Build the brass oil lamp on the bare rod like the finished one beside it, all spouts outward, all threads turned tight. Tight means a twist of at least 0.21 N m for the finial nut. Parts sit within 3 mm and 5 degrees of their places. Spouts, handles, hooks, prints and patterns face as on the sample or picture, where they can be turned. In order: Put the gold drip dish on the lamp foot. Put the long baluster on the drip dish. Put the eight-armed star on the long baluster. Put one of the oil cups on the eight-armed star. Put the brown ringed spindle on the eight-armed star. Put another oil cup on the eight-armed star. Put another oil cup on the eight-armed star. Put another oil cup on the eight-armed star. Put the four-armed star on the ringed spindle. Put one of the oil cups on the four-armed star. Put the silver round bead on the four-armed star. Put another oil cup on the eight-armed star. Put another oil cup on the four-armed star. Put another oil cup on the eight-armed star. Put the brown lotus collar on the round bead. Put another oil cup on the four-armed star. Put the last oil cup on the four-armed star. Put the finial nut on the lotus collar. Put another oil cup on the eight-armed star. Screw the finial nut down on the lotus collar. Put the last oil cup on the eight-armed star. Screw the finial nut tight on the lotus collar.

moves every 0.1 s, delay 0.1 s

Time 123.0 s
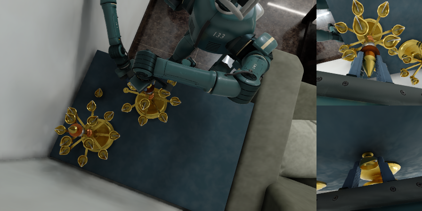C579 R474773333532581451584499554039e452700428 L494698310499600500425500433027e567656294

R500495500 L500500500500510500500
R500486500 L500500500500531500500
R500472503500497500500 L500500500500548500500
R502459509500492500500 L500500500500554500500
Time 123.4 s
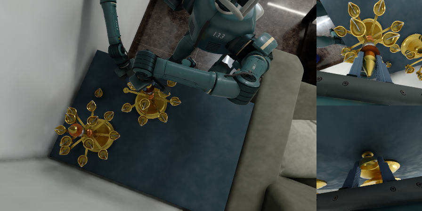C579 R474771333532581451584499554039e452699429 L494698310500600500413500451027e567657293

R505448514500488500500 L500500500500558500500e497508495
R507444518500484500500 L500500500500558500500
R508443520500482500500 L500500500500558500500
R510442520500481500500 L500500500500558500500
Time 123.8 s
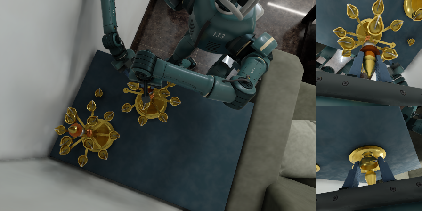C579 R476750339540581457574500567039e454693436 L494698310500600500406500533027e565661291

R511441519501481499500 L500500500500557500500
R513440516501482499500e505479498 L501500500500558500500
R516441511500484500500e505476492 L501500500500559500500e501500499
R520442502500489500500e505477486 L501500500500559500500
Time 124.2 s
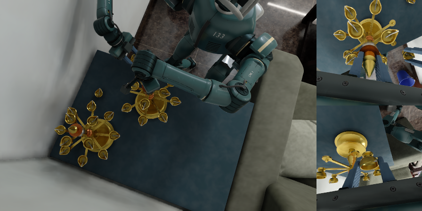C579 R482721348551581471550500587039e456683437 L494698310500600500475500597027e564665289

R522450492500494499500e505477481 L501500499500558500500e501498500
R522462480 L501500499500559500500
R517481474 L501500499500559500500e500502499
R506504473500500500500 L501500499500557500500e502498501
